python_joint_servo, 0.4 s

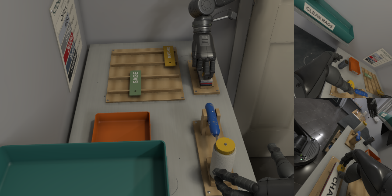R joints -25 68 13 104 102 -67 -71, 299 -402 52, 0 0 -100, 35 94 0, 20, tips 14 30 124, 23 65 125, 7 64 125, -10 40 61, -21 39 55. L joints 29 27 -17 103 69 -60 58, 510 77 233, -6 -94 -33, -98 0 19, 96, tips 15 12 123, 21 -106 124, 4 -106 125, -13 -107 122, -28 -104 102. Torso joints 397. Base. Camera 809 358 721, -27 -71 -66, -93 38 -3
right.servo_j([-0.430, 1.186, 0.222, 1.813, 1.782, -1.166, -1.234])
right.gripper.move(0.020)
right.move_thumb(0.014, 0.030, 0.124)
right.move_index(0.023, 0.065, 0.125)
right.move_middle(0.007, 0.064, 0.125)
right.move_ring(-0.010, 0.040, 0.061)
right.move_little(-0.021, 0.039, 0.055)
left.servo_j([0.501, 0.474, -0.298, 1.802, 1.205, -1.051, 1.012])
left.gripper.move(0.096)
left.move_thumb(0.015, 0.012, 0.123)
left.move_index(0.021, -0.106, 0.124)
left.move_middle(0.004, -0.106, 0.125)
left.move_ring(-0.013, -0.107, 0.122)
left.move_little(-0.028, -0.104, 0.102)
torso.move(0.397)
base.move(0.000, 0.000, 0.000)

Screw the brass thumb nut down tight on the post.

right.servo_j([-0.624, 0.858, 0.477, 2.132, 1.090, -1.021, -0.220])
right.gripper.move(0.004)
right.move_thumb(0.017, 0.045, 0.119)
right.move_index(0.022, 0.058, 0.123)
right.move_middle(0.006, 0.057, 0.122)
right.move_ring(-0.010, 0.041, 0.058)
right.move_little(-0.021, 0.040, 0.052)
